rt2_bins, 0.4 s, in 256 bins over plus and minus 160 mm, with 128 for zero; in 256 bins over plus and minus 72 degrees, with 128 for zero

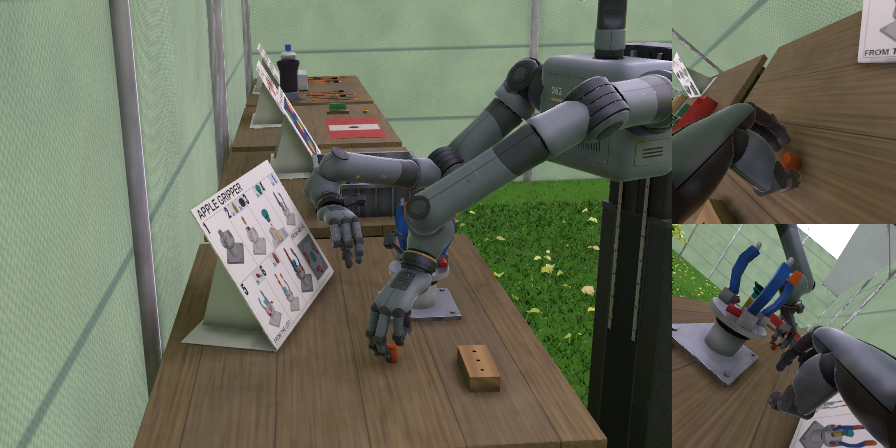R 640 -85 931, 9 49 -86, 15 85 50, 16, tips 16 24 123, 26 69 125, 6 44 75, -13 40 66. L 715 232 884, 0 0 -100, -88 -47 0, 38, tips 17 -20 123, 26 -74 124, 6 -74 124, -13 -40 66. Base. Camera 1336 1392 1510, -39 -87 -29, -91 42 -2

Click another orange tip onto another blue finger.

0 128 128 128 128 128 128 213 128 128 128 128 128 128 128 128 128 128 128 128 128 128 124 128 128 128 161 128 126 128 128 130 128 128 130 128 128 128 128 128 128 128
